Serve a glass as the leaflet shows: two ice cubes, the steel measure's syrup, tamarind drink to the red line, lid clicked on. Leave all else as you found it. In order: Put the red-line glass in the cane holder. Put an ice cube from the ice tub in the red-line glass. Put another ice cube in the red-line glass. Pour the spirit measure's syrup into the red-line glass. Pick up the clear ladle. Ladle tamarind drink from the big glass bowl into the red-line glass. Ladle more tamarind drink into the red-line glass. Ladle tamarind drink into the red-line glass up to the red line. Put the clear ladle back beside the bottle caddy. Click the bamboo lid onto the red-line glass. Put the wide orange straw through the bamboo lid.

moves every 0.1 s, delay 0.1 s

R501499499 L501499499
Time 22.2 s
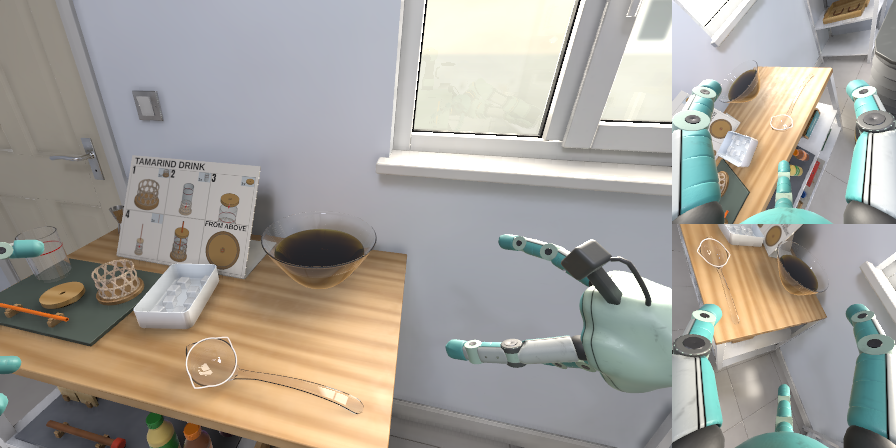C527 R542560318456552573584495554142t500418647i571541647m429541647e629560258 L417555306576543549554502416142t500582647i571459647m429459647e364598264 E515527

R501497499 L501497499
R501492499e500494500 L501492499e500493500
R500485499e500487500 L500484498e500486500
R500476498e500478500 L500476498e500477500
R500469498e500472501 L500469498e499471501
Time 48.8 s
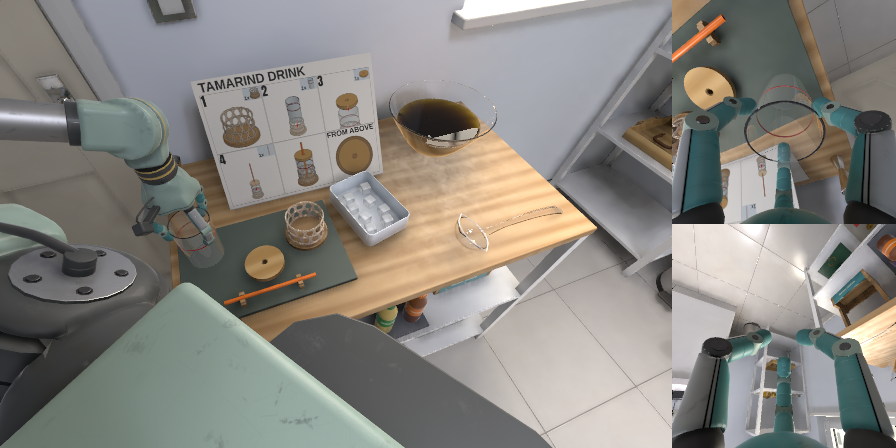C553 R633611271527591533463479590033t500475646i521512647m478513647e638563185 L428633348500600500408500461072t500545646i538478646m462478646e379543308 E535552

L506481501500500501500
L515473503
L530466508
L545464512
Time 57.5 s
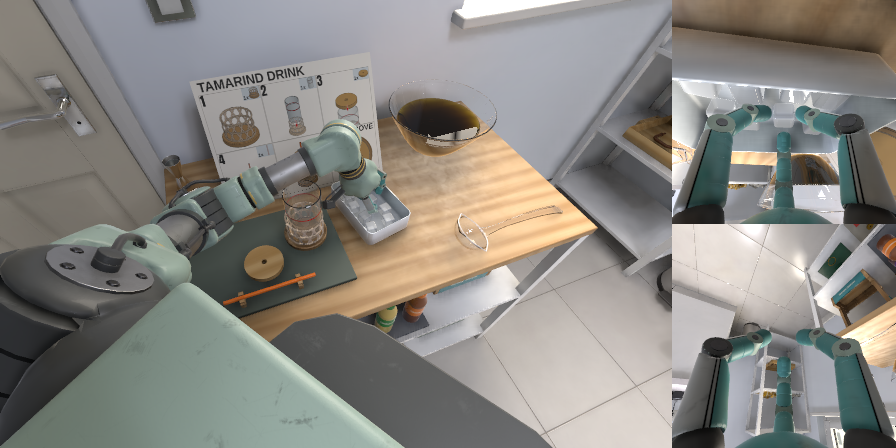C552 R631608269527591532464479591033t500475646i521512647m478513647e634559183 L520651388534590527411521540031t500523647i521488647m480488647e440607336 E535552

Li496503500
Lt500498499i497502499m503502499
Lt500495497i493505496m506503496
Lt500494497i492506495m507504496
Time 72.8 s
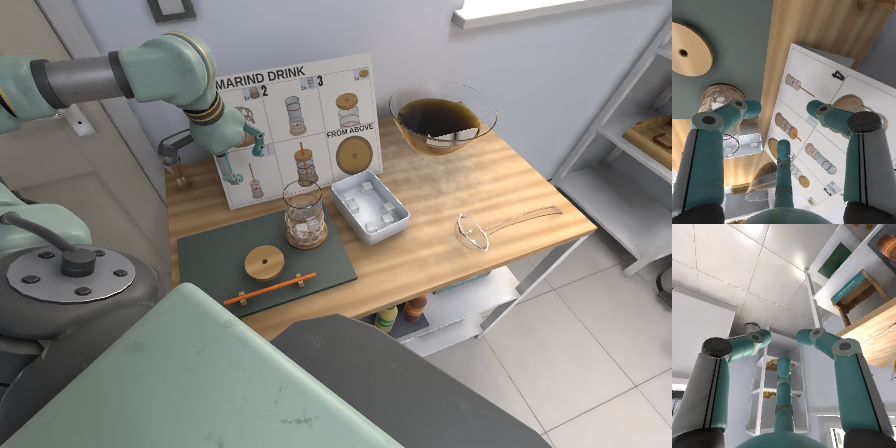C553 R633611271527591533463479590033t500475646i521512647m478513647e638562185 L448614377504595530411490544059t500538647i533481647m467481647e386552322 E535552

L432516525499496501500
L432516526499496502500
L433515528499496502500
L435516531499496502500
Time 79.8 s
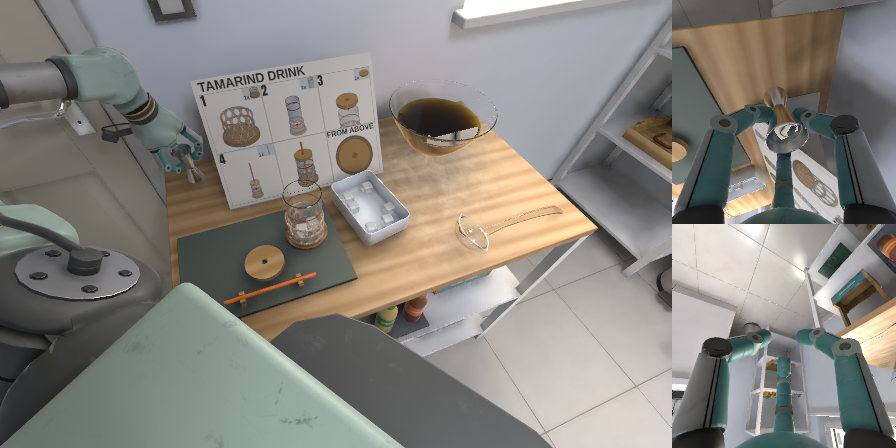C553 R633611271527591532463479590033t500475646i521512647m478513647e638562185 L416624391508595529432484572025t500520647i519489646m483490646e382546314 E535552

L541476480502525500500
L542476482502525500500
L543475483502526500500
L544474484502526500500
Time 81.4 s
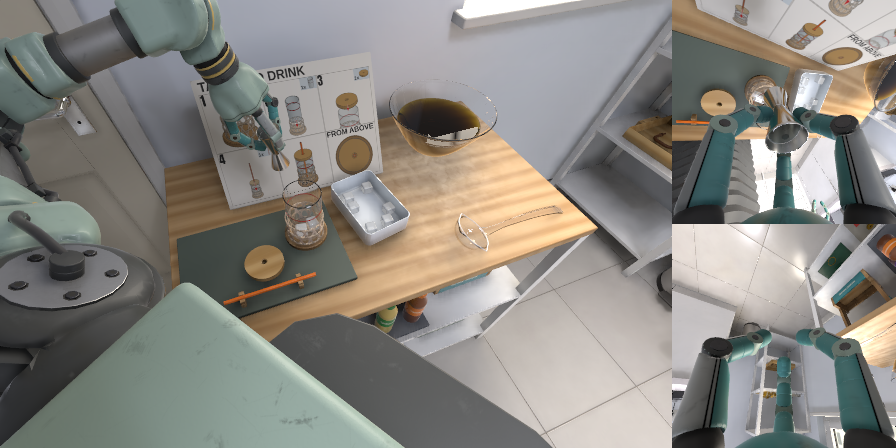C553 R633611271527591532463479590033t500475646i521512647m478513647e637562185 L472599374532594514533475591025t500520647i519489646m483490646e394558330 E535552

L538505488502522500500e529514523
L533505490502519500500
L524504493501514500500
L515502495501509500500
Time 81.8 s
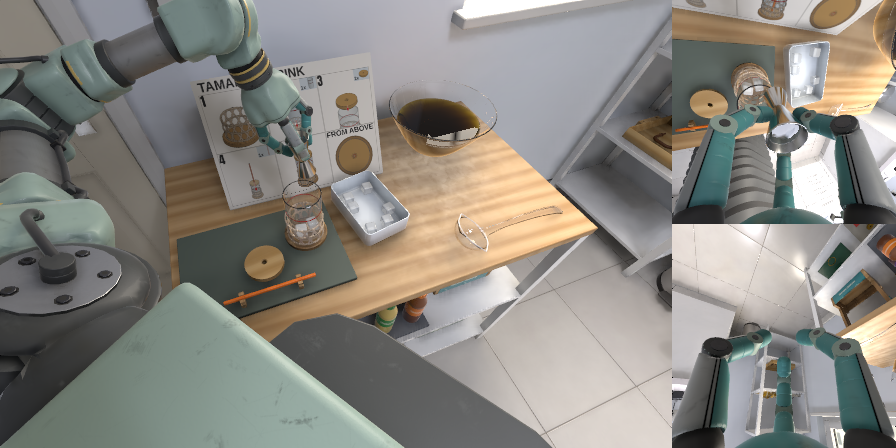C553 R633611271527591532463479590033t500475646i521512647m478513647e637563184 L484601370534594507555474580025t500520647i519489646m483490646e402563337 E535552

hold
L503500497
hold
hold
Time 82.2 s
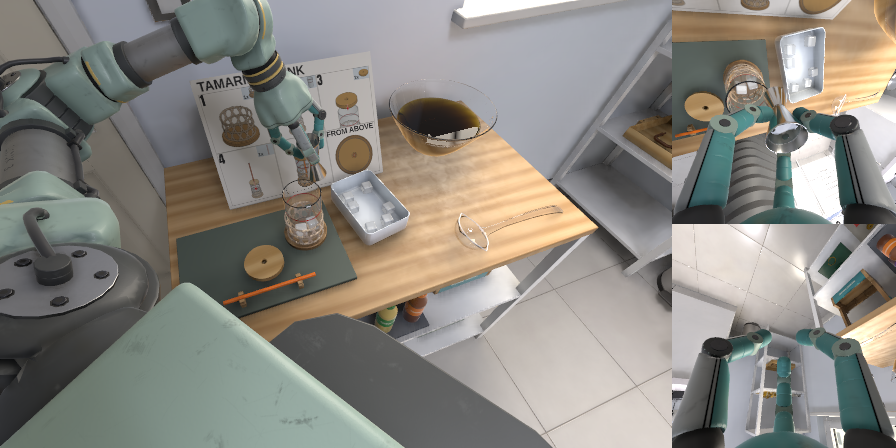C552 R631607269527591532464479591033t500475646i521512647m478513647e635559183 L487598369535594505561473574025t500520647i519489646m483490646e404560340 E535552

hold
hold
hold
hold
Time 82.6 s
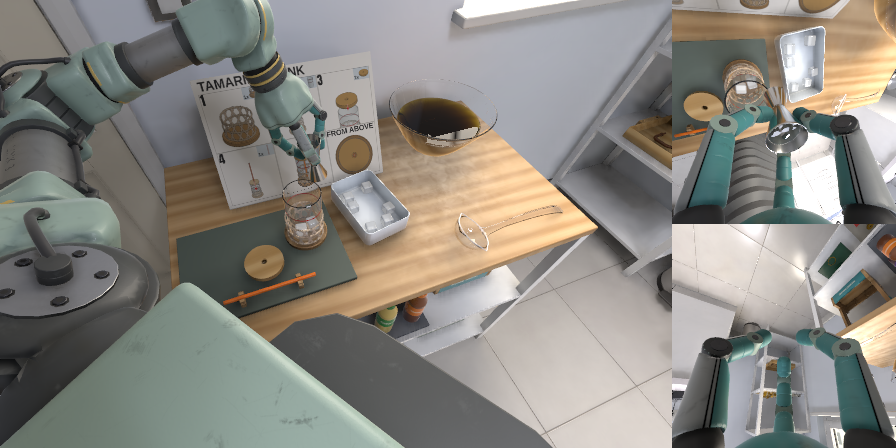C553 R633611271527591533463479590033t500475646i521512647m478513647e637562184 L488602369535594505561473575025t500520647i519489646m483490646e405564340 E535552

L498499500
hold
hold
hold
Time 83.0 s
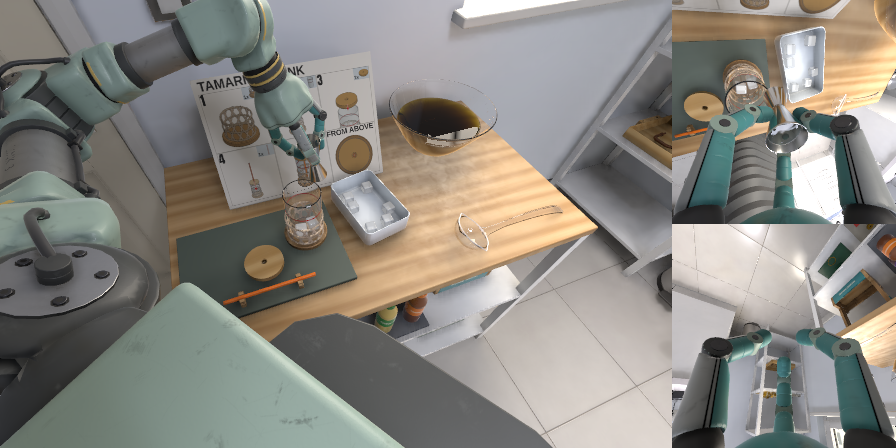C552 R631607269527591532464479591033t500475646i521512647m478513647e635559183 L487598369535594505561473574025t500520647i519489646m483490646e404560340 E535552

hold
hold
hold
hold
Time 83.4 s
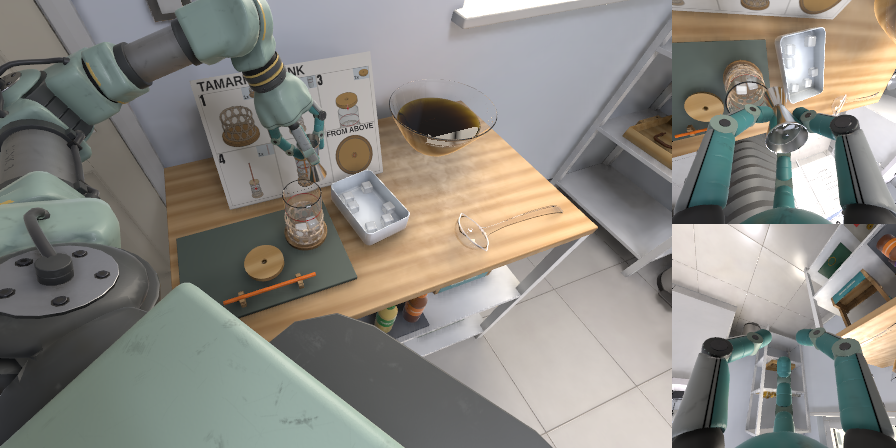C553 R633611271527591533463479590033t500475646i521512647m478513647e637562184 L488602369535594505561473575025t500520647i519489646m483490646e405564339 E535552

hold
L500499499502500499500
L500499499504500498500
L500500499508500495500
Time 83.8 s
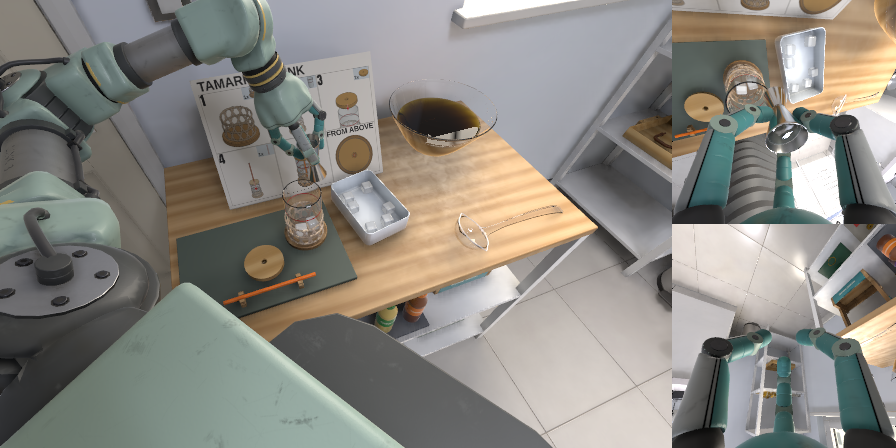C553 R633611271527591533463479590033t500475646i521512647m478513647e637562184 L488602370535594505561473575025t500520647i519489646m483490646e405564339 E535552

L500502499512499491500
L500504499516499488500
L500506499518499486500
L500509499518499485500
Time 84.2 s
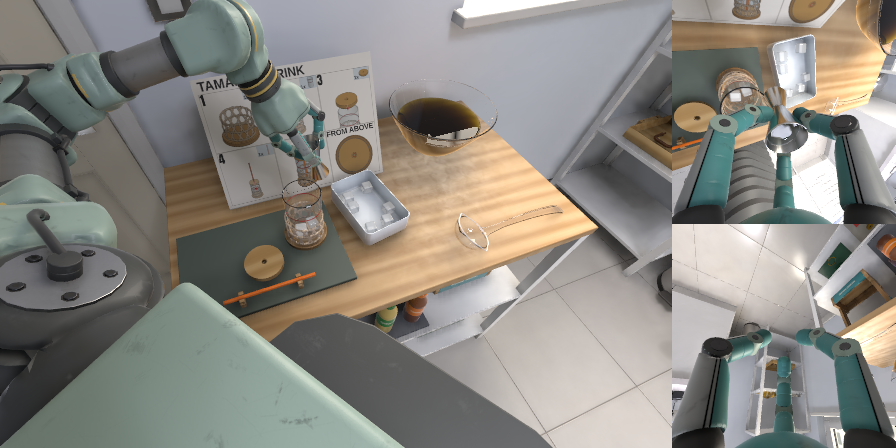C552 R631607269527591532464479591033t500475646i521512647m478513647e635559183 L487599369542590515558461571025t500520647i519489646m483490646e398560336 E535552

L500513499517500485500
L500519499516500485500
L499524499515500485500
L499525498515500485500
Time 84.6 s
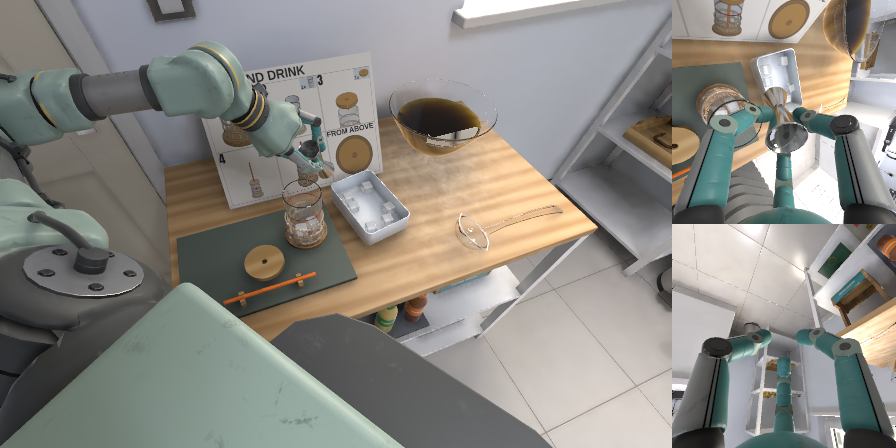C553 R633611271527591533463479590033t500475646i521512647m478513647e637562185 L489607371554578532549440563025t500520647i519489646m483490646e391559328 E535552

L499522497515501486500
L500516496514501487500
L500511496513501488500
L500507497512501488500
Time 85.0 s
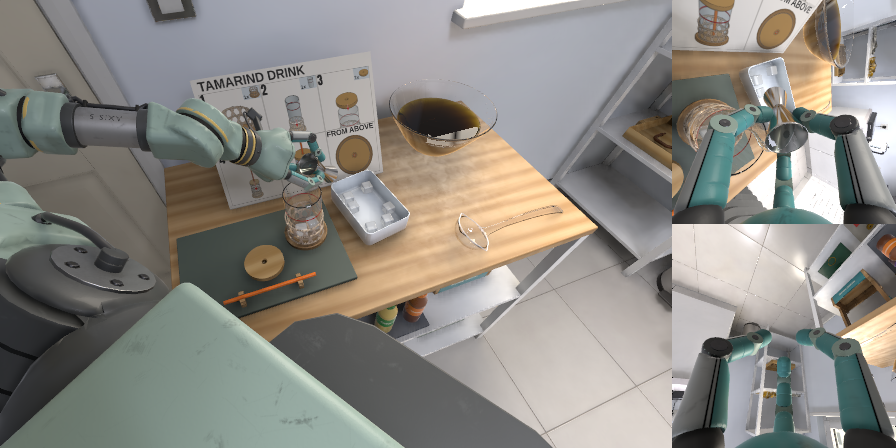C553 R633611271527591533463479590033t500475646i521512647m478513647e637562185 L489614371564563544539424552025t500520647i519489646m483490646e388556323 E535552

L499505497511501489500
L499502497511501489500
L498501497512500489500
L498499497513500488500
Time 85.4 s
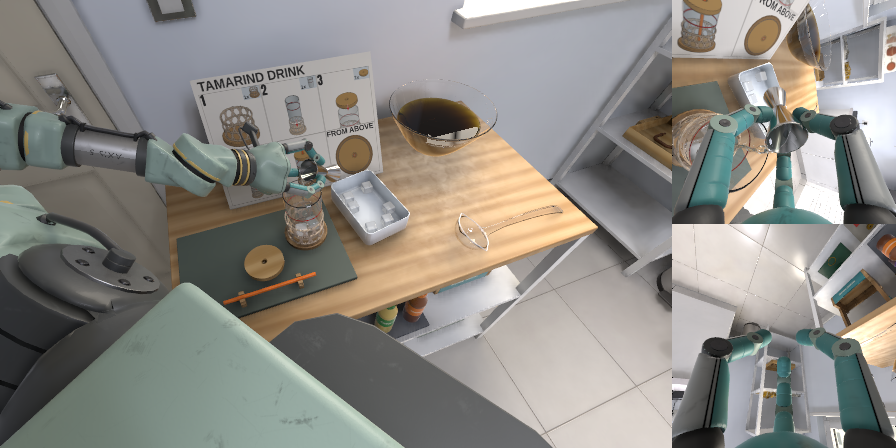C553 R633611271527591533463479590033t500475646i521512647m478513647e637562185 L489616371571549550530414542025t500520647i519489646m483490646e387556322 E535552

L498498497514500487500
L499497497515501485500
L499496496516501484500
L499496496516501484500
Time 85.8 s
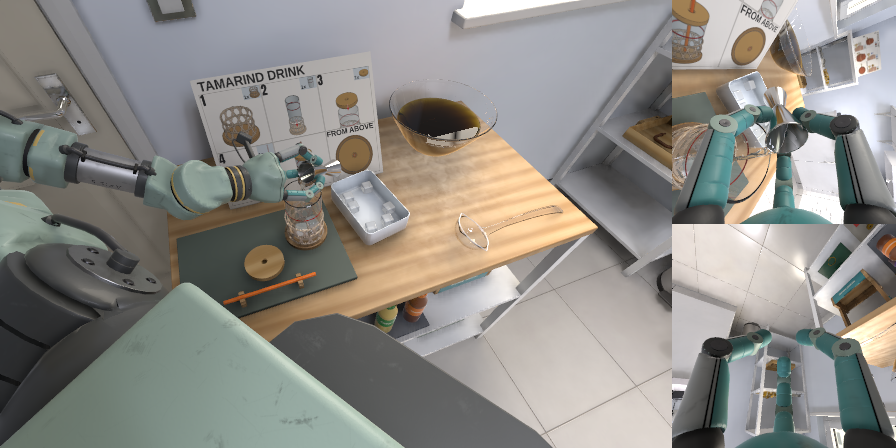C553 R633611271527591533463479590033t500475646i521512647m478513647e637562185 L489616371576532556519406528025t500520647i519489646m483490646e387558322 E535552

L499495496517500483500
L498494495517500483500
L498492495518500482500
L497489495518500483500
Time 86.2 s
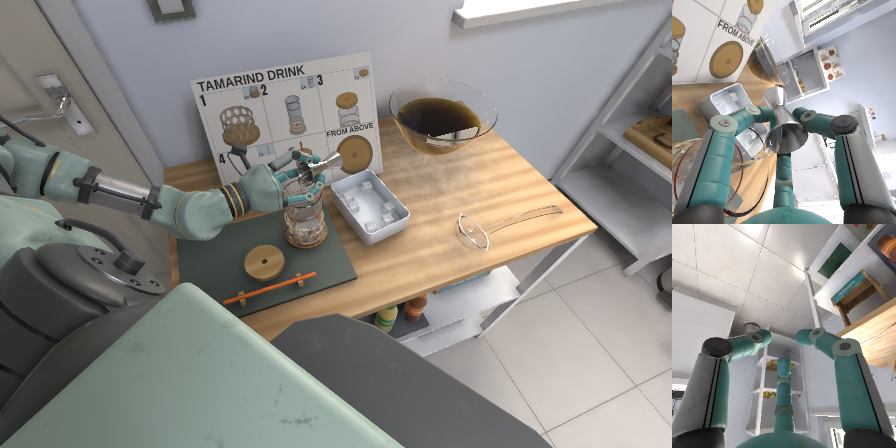C553 R633611271527591533463479590033t500475646i521512647m478513647e637562185 L488614370580508559502401511025t500520647i519489646m483490646e388565323 E535552

L497485495517500483500
L497481495516500484500
L497482496513500487500
L498485497510500491500
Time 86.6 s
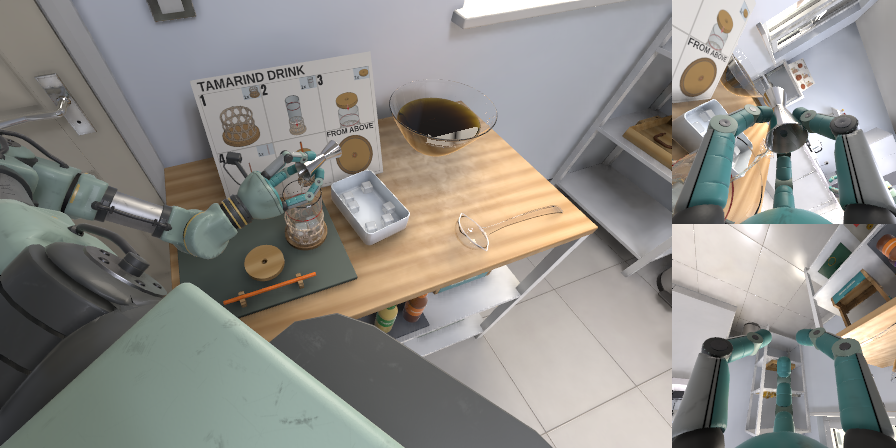C553 R633611271527591533463479590033t500475646i521512647m478513647e637562185 L488610369579483558484402492025t500520647i519489646m483490646e390573323 E535552

hold
hold
hold
hold
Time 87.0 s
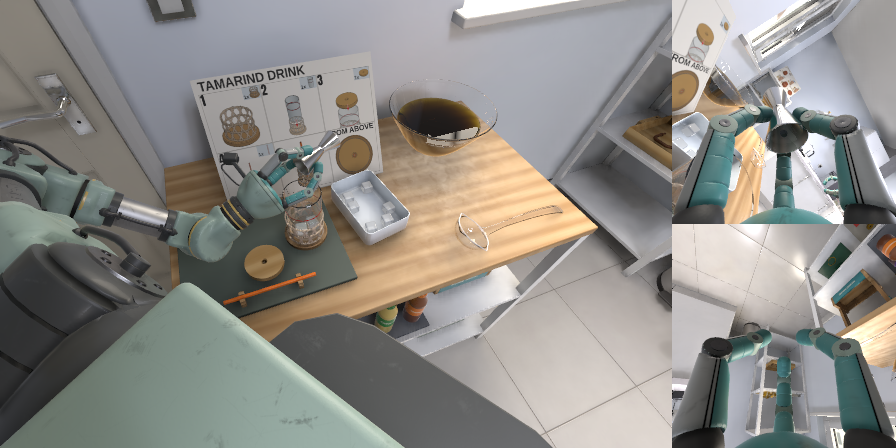C553 R633611271527591533463479590033t500475646i521512647m478513647e637562185 L487606369578472556477404484025t500520647i519489646m483490646e391575323 E535552

hold
hold
hold
hold
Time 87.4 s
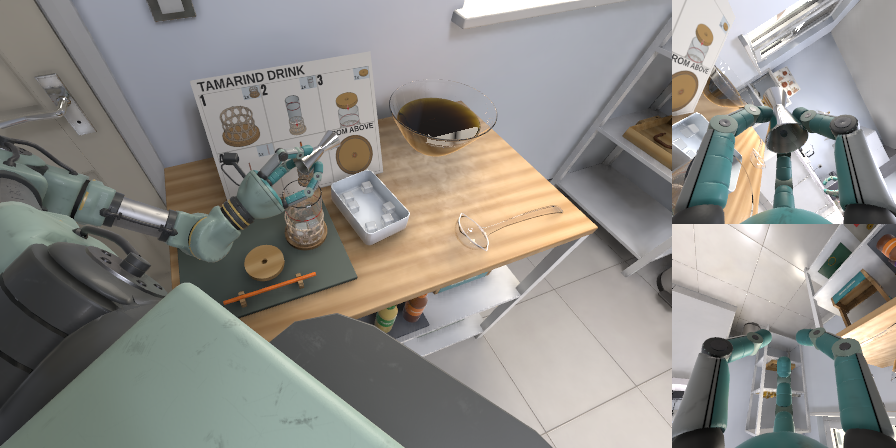C553 R633611271527591533463479590033t500475646i521512647m478513647e637562185 L487606369578472556476404484025t500520647i519489646m483490646e391576324 E535552

hold
hold
hold
hold
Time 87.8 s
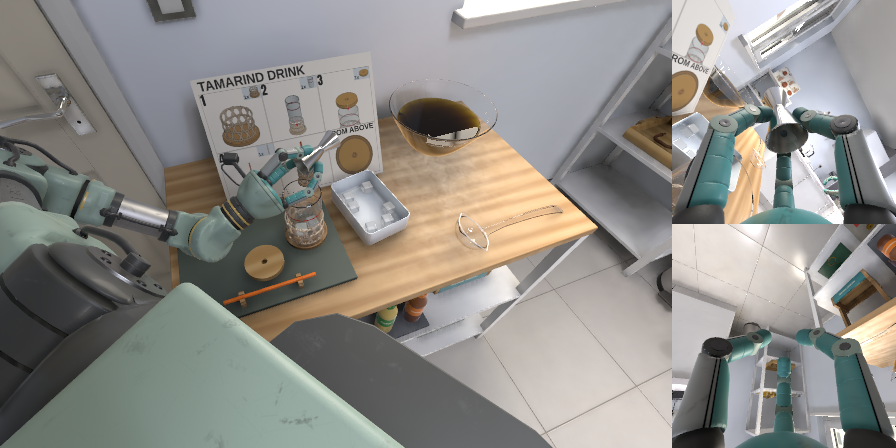C553 R633611271527591533463479590033t500475646i521512647m478513647e637562185 L487606369578472556476404484025t500520647i519489646m483490646e391576324 E535552

L499498499
hold
hold
L500500499499500501500
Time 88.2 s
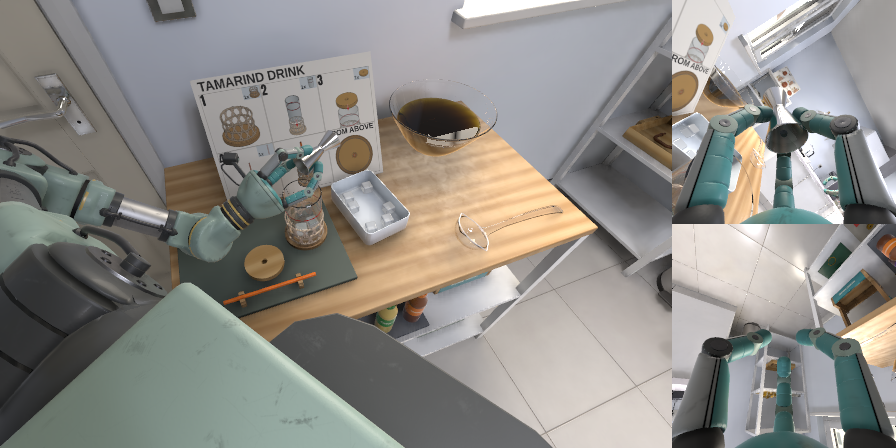C553 R633611271527591533463479590033t500475646i521512647m478513647e637562185 L487606369578472556476404484025t500520647i519489646m483490646e391575323 E535552

L500501499497500503500
L501505500492500507500
L502508501488500511500
L502511502485500515500
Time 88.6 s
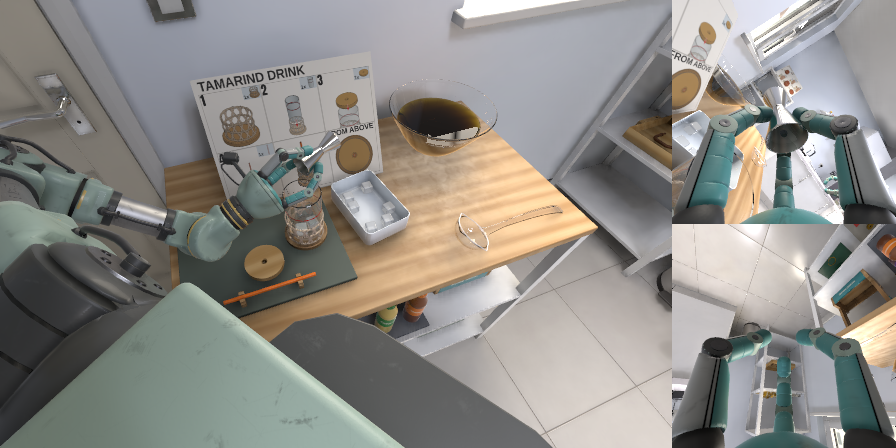C553 R633611271527591533463479590033t500475646i521512647m478513647e637562185 L487607369578475557479403487025t500520647i519489646m483490646e391574323 E535552

L502513502483500517500
L498512503481499516500
L493509504481497513500
L482504505481493508500
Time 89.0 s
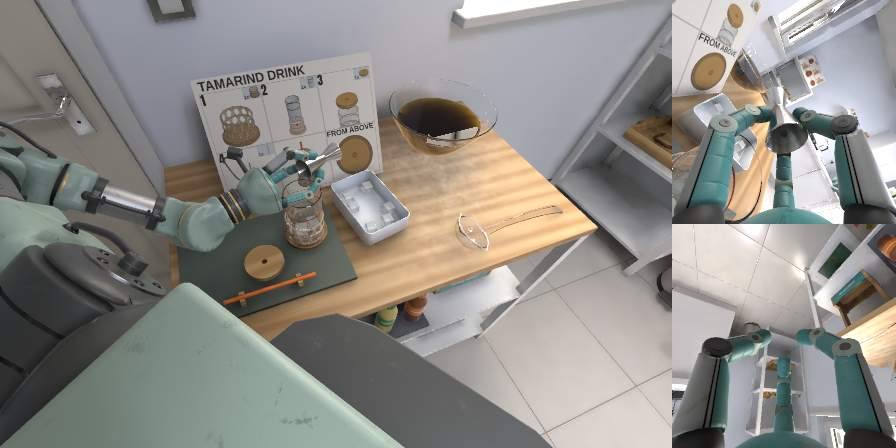C553 R633611271527591533463479590033t500475646i521512647m478513647e637562185 L488612370580499560495400504025t500520647i519489646m483490646e389567323 E535552

L472498507481488504500
L464496508481484501500
L460494508482482499500
L459495508482481498500
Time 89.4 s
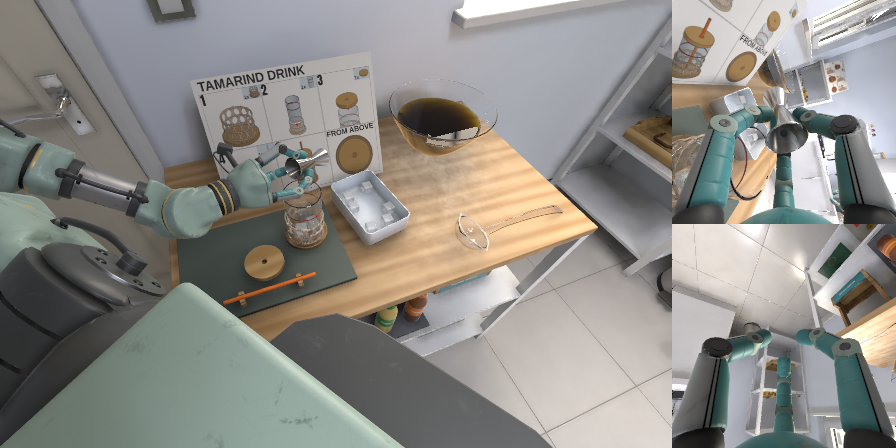C553 R633611271527591533463479590033t500475646i521512647m478513647e637562185 L481613372573517566500403525025t500520647i519489646m483490646e386557321 E535552

L459495507482481497500
L459497506482481497500
L459498505482481497500
L460500504483480497500
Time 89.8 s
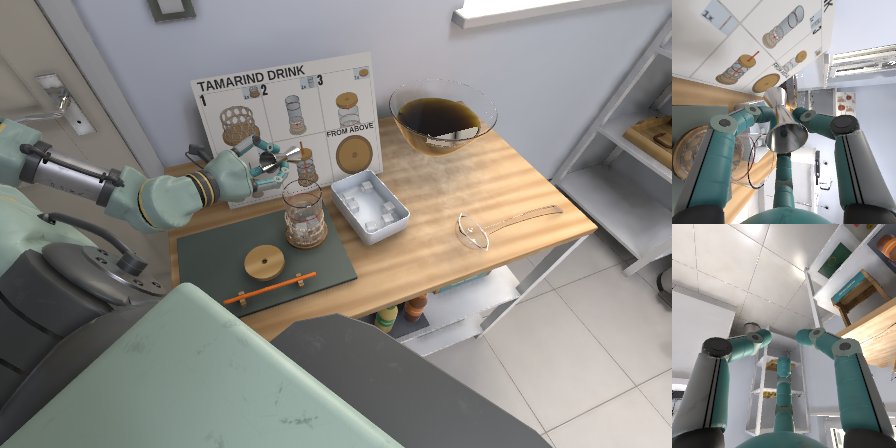C553 R633611271527591533463479590033t500475646i521512647m478513647e637562185 L468612375559529575490410543025t500520647i519489646m483490646e384546318 E535552

L460502503482480497500
L461503502482480497500
L461504502482481497500e498477489
L461505502482481497500
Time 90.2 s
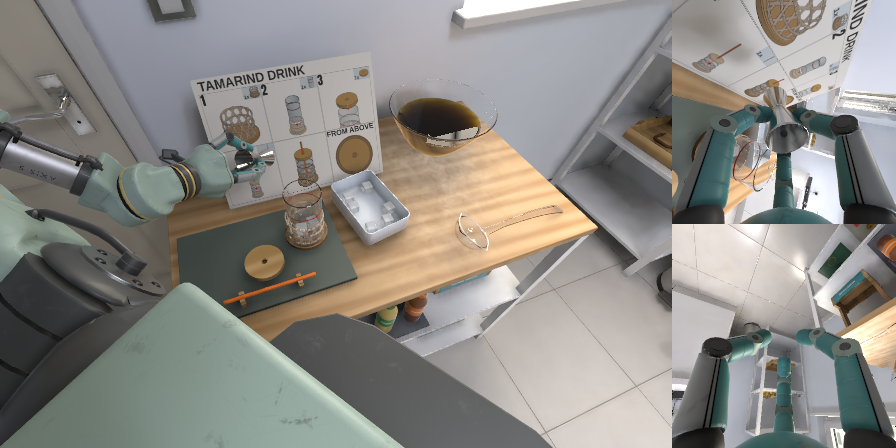C553 R633611271527591533463479590033t500475646i521512647m478513647e638562185 L455614377544543579477420556025t500520647i519489646m483490646e383537315 E535552

L461506503482481497500
L461507504482480497500
L461508505482480497500
L461508507482480497500
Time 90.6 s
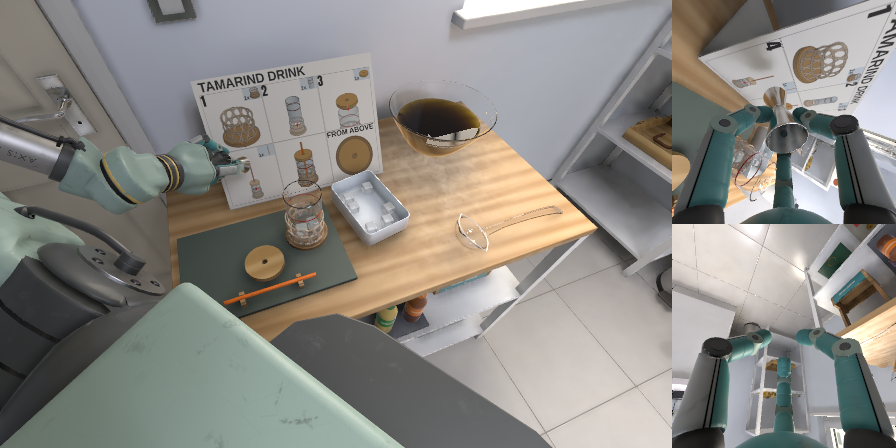C553 R633611271527591532463479590033t500475646i521512647m478513647e638562185 L442617378529557577461433564025t500520647i519489646m483490646e383530312 E535552

L461509509482481497500
L460510512483481497500
L460511514483481498500
L461512517483480498500
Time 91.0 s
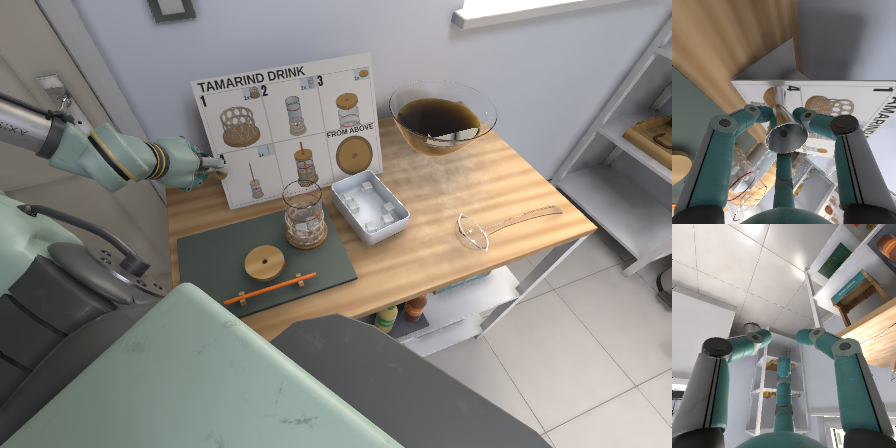C553 R633611271527591532463479590033t500475646i521512647m478513647e638562185 L429620380516570569445448565025t500520647i519489646m483490646e386524312 E535552

L462512519482480497500
L463513522482480497500
L464515524482480496500
L467516525483481497500
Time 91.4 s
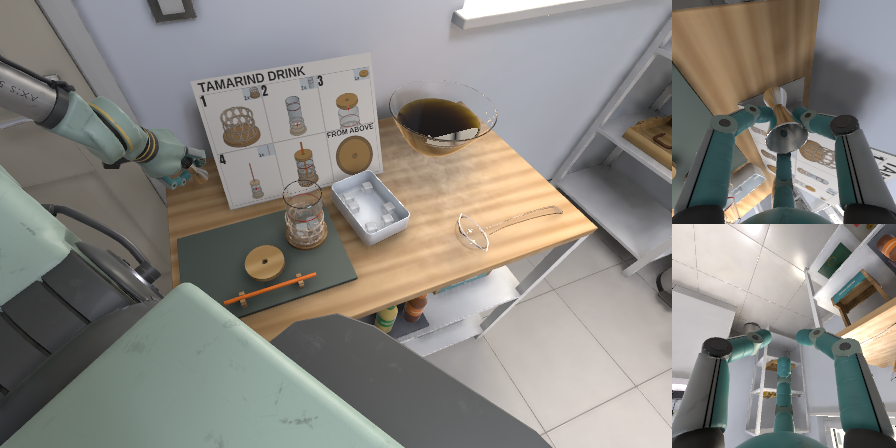C553 R633611271527591532463479590033t500475646i521512647m478513647e638562185 L417625386504582557430462561025t500520647i519489646m483490646e393518319 E535552

L469516526485481497500
L471516528486482497500
L473518529486483496500
L475520529486484496500e571538554
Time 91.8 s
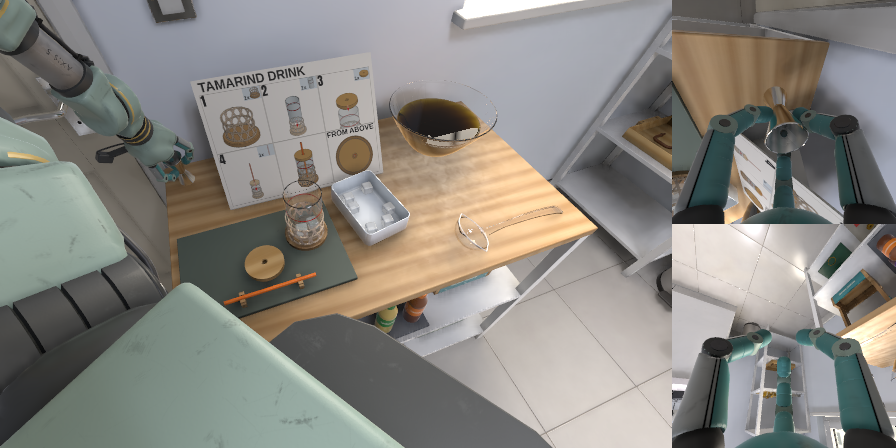C553 R633611271527591532463479590033t500475646i521512647m478513647e638562185 L406631394497591542417474550025t500520647i519489646m483490646e411516334 E535552

L477524528486484496500e555552544
L481527523488486497500e533556531
L486528515491490498500e510550518
L491524507e496536508
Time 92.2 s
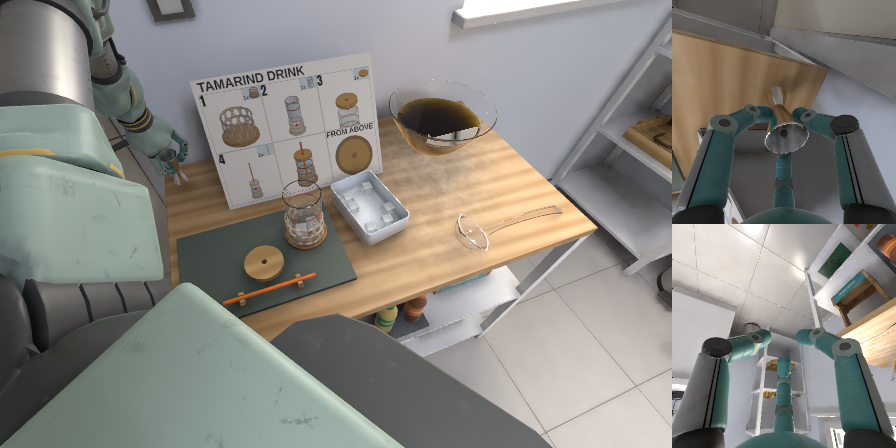C552 R631608269527591532464479591033t500475646i521512647m478513647e635559183 L397634403496596527409485539025t500520647i519489646m483490646e428525349 E535552

L494517502498497500500e490521501
Le492510499
L499503499
hold
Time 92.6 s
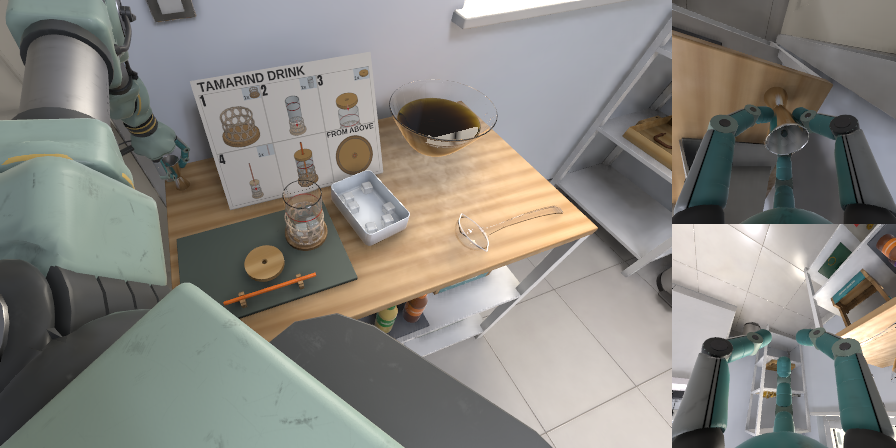C553 R633611271527591533463479590033t500475646i521512647m478513647e637562184 L396645405495597522407488534024t500520647i518489646m483491646e427537350 E535552

hold
hold
Lt500491496i491505497m512505495
hold
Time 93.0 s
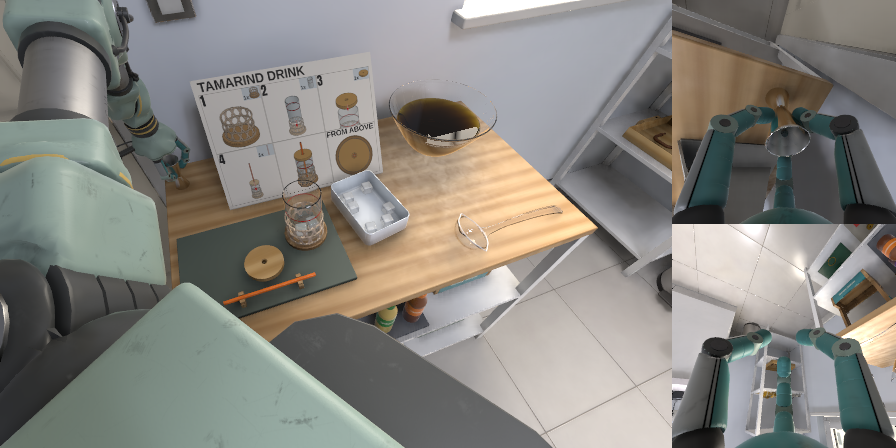C553 R633611271527591532463479590033t500475646i521512647m478513647e637562184 L396645405495597522407487534023t500520647i518490645m483491646e427538350 E535552

hold
hold
hold
hold
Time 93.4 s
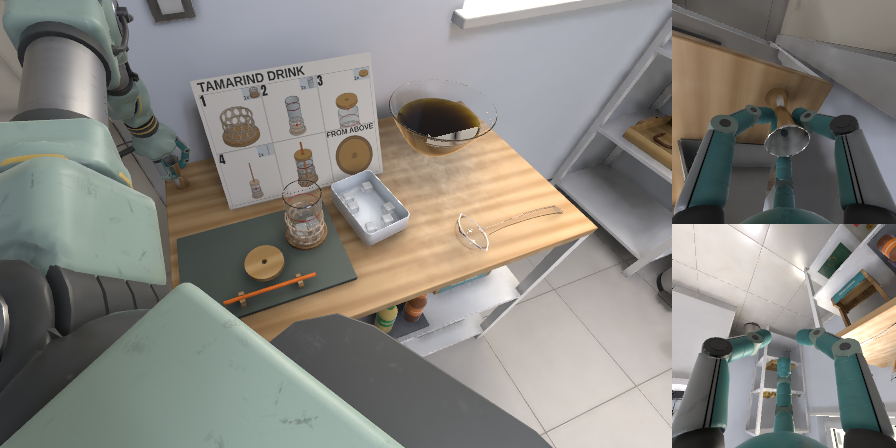C553 R633611271527591533463479590033t500475646i521512647m478513647e637562184 L396645405495597522407487534023t500519646i518490646m483491646e427538350 E535552

Lt500495498i494503498m507504497
Lt500499500i499501500m501501500
Lt500501500i501499500m499499500
Lt500502500i502499500m498498500
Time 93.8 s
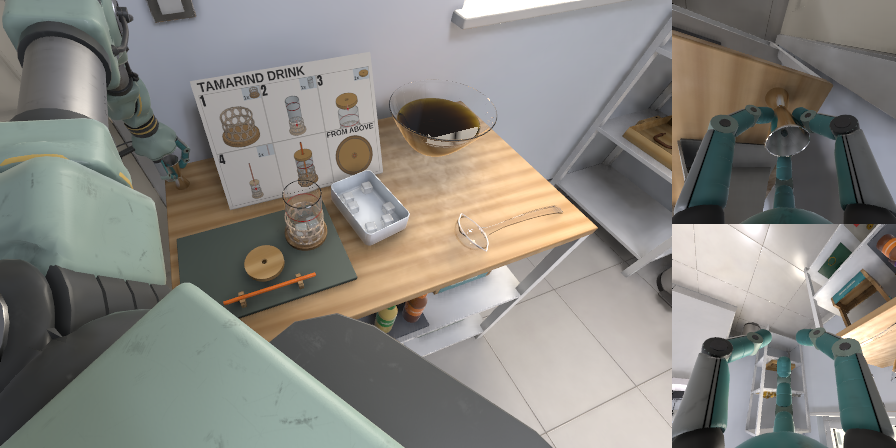C553 R633611271527591533463479590033t500475646i521512647m478513647e637562184 L396645405495597522407487534024t500520647i518489646m483491646e427538350 E535552

Lt500503500i503498500m497498500
Lt500507500i506497500m494496500
Lt500515500i513493501m487493500
Li510494501m489493500
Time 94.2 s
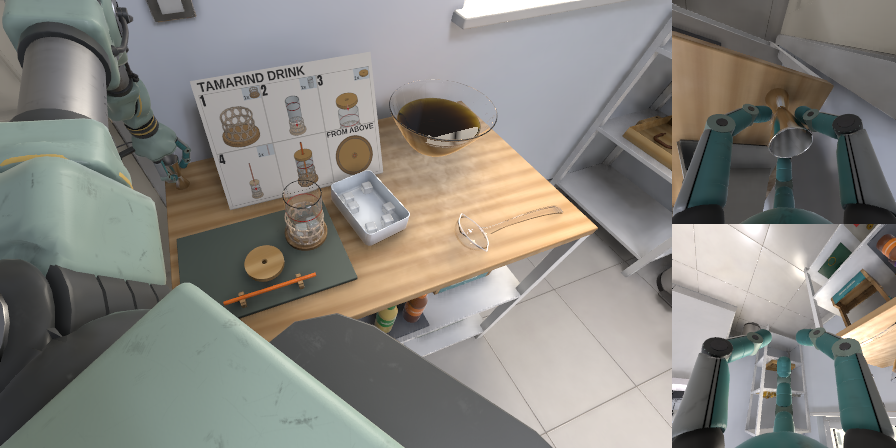C553 R633611271527591532463479590033t500475646i521512647m478513647e637562184 L396645405495597522407487534032t500524647i522487646m480488646e427538350 E535552

Lm492495500
hold
hold
Li501500500
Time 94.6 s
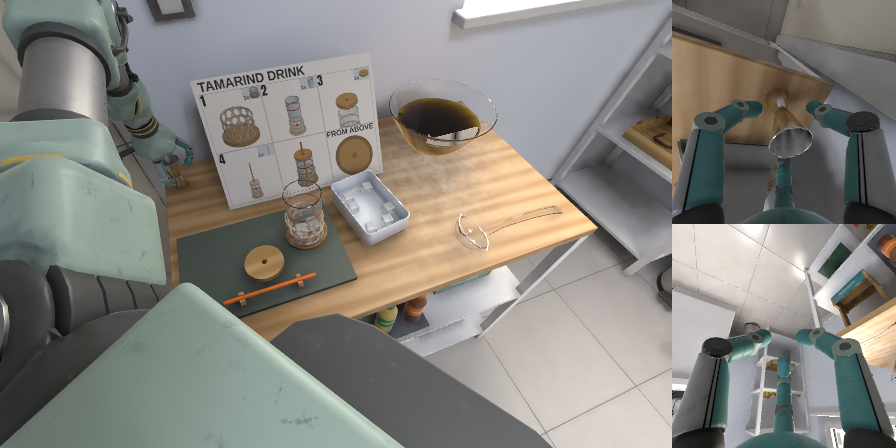C553 R633611271527591533463479590033t500475646i521512647m478513647e637562184 L396645405495597522407487534057t500537647i531482647m469482647e427538350 E535552

L500497499
L500493498
L501486497
L502475494
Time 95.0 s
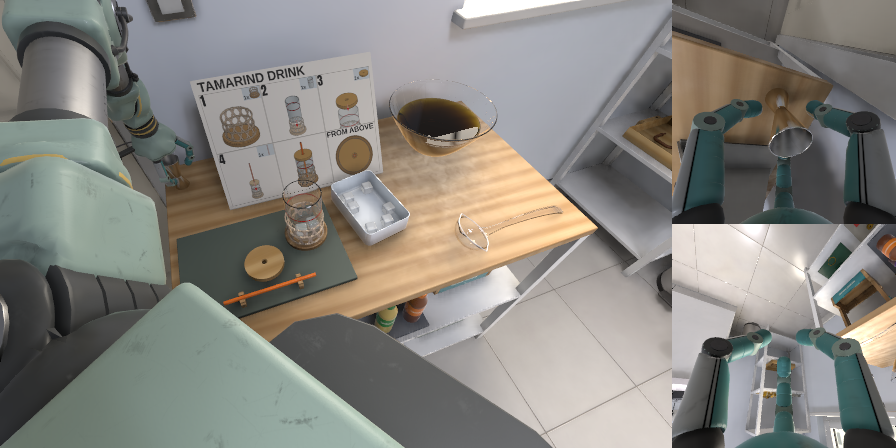C553 R633611271527591532463479590033t500475646i521512647m478513647e637562184 L396645405495597522407487534057t500537647i532482647m468482647e427538350 E535552

L506466490500500499500t500506500i506497500m494497500
L514461481501499497500t500515500i513492500m487493500
L525460472501497496500t500520500i517490500m482490500
L536463463502496494500
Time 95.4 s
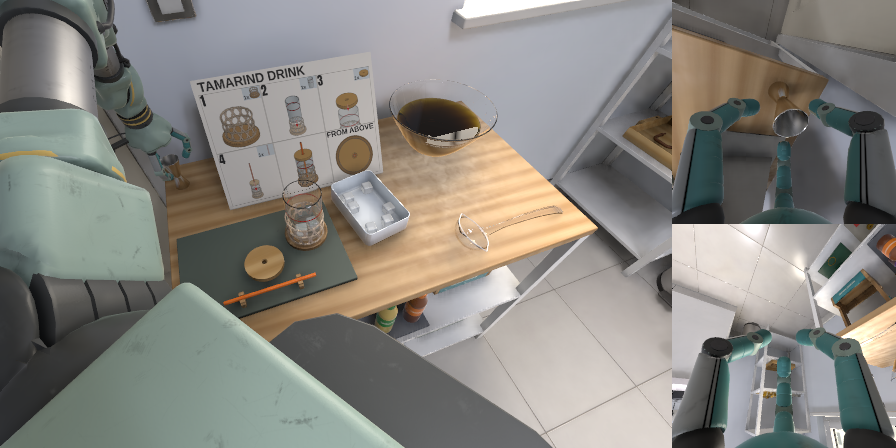C553 R633611271527591532463479590033t500475646i521512647m478513647e637562184 L398637402496597523407488534069t500543647i537479647m463479647e427529348 E535552

L546466459502495493500m492495500
L554470459502494492500
L560473462502493492500
L565477468502493492500i501499500
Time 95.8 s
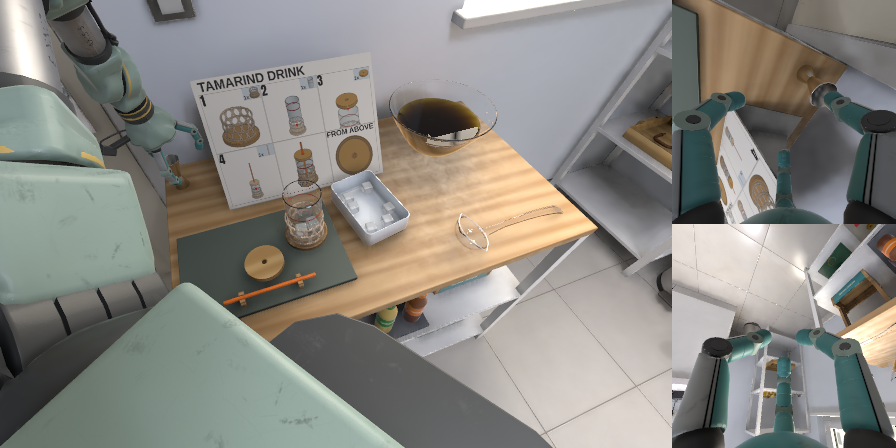C553 R633611271527591533463479590033t500475646i521512647m478513647e637562184 L411626391501597525404494528099t500558647i549472647m450471647e427511341 E535552

L568480474502493492500
L570483479502493493500
L572484481501493493500
L573484482501493493500
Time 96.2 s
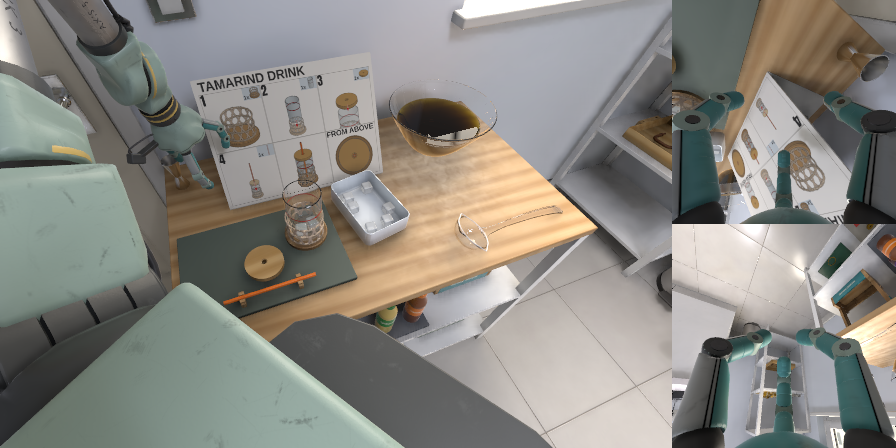C553 R633611271527591533463479590033t500475646i521512647m478513647e637562185 L432620383507596528402501521100t500558647i550471647m450471647e431500335 E535552

L572485481502493492500
L572485481502493492500
L571486480503493491500
L572488480503494491500e502503503
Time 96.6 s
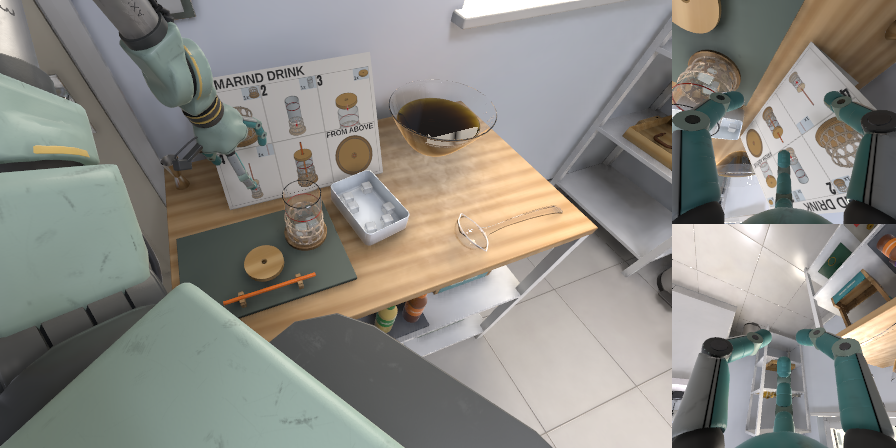C552 R631608269527591532464479591033t500475646i521512647m478513647e634559183 L453612378512594531401508514100t500558647i550471647m450471647e434492333 E535552

L571490479503494491500e492513509
L568492481502494492500e489523515
L559494483502494493500e489527518
L544495487e494524516
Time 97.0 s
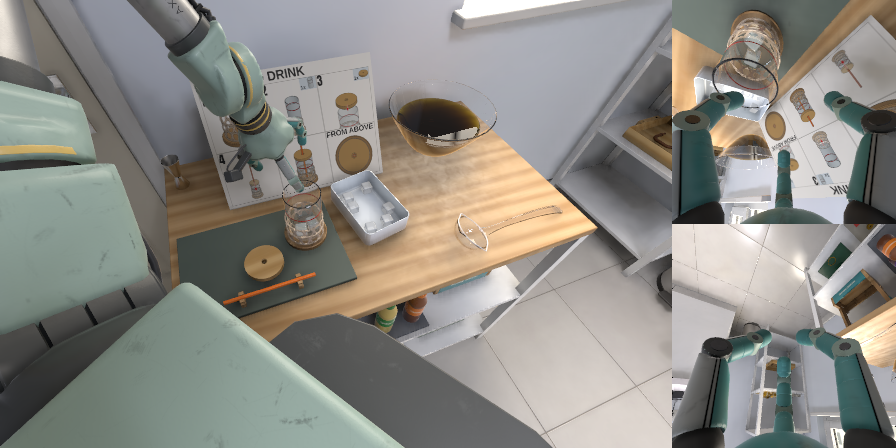C552 R631608269527591532464479591033t500475646i521512647m478513647e634559183 L476609372518592535402517507100t500558647i550471647m450471647e434494335 E535552

L528497491501497496500e498518512
Le500510507
hold
L501499498
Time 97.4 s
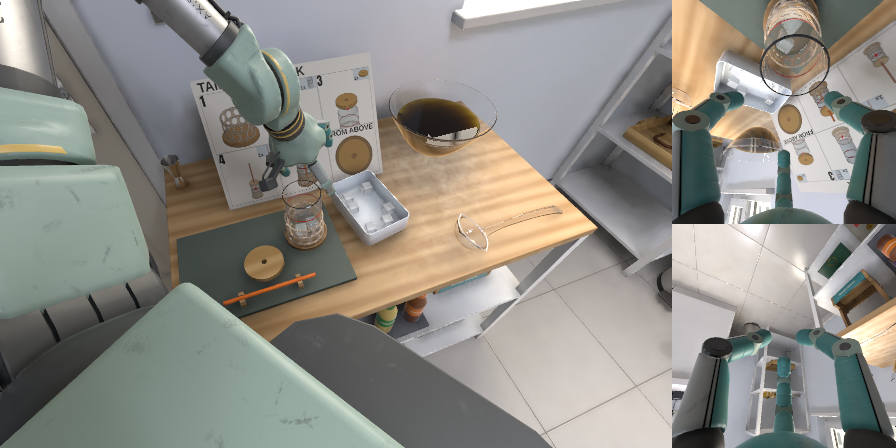C552 R631608269527591532464479591033t500475646i521512647m478513647e634559183 L488608369520591537402521503100t500558647i550471647m450471647e432500338 E535552

L500499499
hold
hold
hold
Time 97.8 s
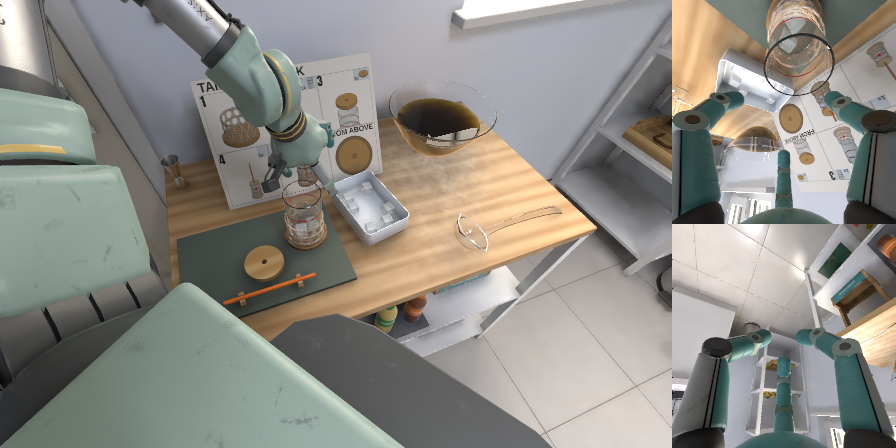C552 R631608269527591532464479591033t500475646i521512647m478513647e635559183 L489608369521591537402521503100t500558647i550471647m450471647e432501339 E535552

B500499501
B502496507
B504490515
B507484526
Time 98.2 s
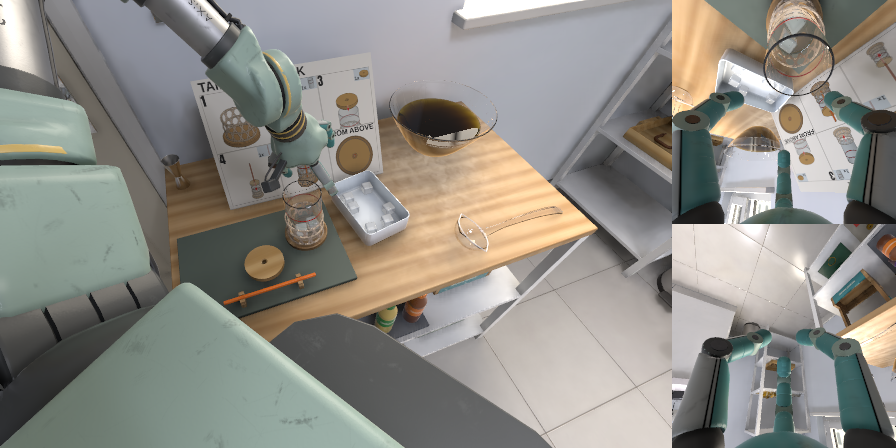C552 R631608270527591532463479591033t500475646i521512647m478513647e635559183 L489608369521591537402522502100t500558647i550471647m450471647e432501338 E535552

B510478535
B513473544
B515467552
B518463560
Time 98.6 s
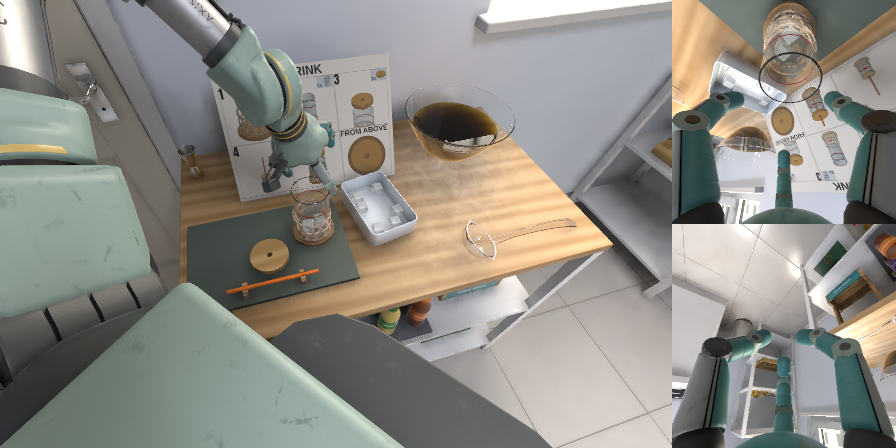C551 R634606273527591533461479590033t500475646i521512647m478512647e640557186 L489607369520591537402522501100t500558647i550471647m450471647e433499337 E535552

B520459567
B522456573
B524452578
B525450582
